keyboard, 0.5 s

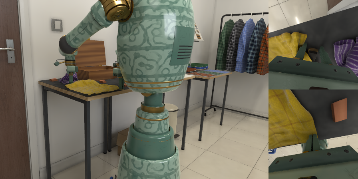R -70 280 1294, 0 100 -1, 66 1 75, 2. L -399 279 1328, 0 100 1, -35 -1 94, 44. Base. Camera 1094, 1 22 98, 100 -4 0

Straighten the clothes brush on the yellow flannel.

R> z4 L> d13 w4
